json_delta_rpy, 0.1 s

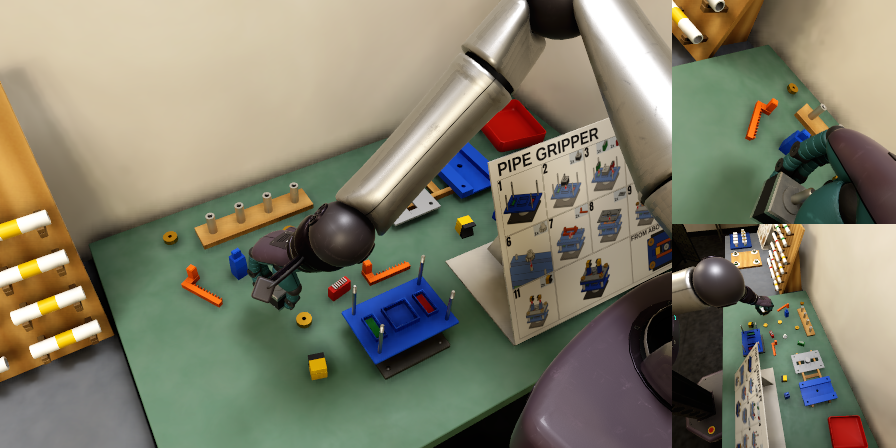R 527 171 95, 1 1 -100, 99 13 1, 30, tips 15 21 124, 25 66 126, 7 66 125, -10 43 56, -22 42 51. Camera 64 433 807, 53 -43 -73, -63 -78 0

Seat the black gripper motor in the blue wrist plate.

{"arm": {"position": {"x": -13.8, "y": -14.3, "z": 12.6}, "rotation": {"roll": 0.1, "pitch": 0.4, "yaw": -1.5}, "grip": 0.16}}
